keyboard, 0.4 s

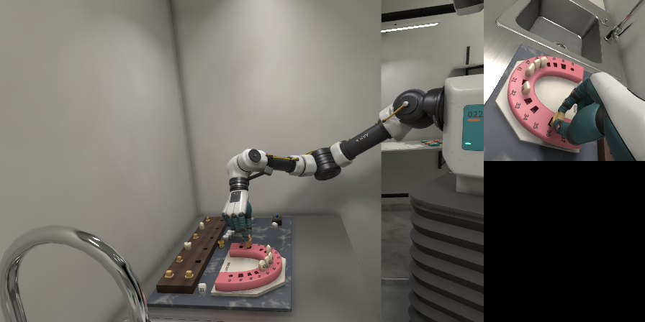R -19 393 820, 16 98 -7, -35 -1 -94, 3, tips 15 34 124, 16 59 126, 6 45 62, -10 43 56, -22 42 51. Base. Camera 486, -2 19 98, 100 9 0

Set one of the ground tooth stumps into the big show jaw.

> f9 x3 thumb 0 0 1
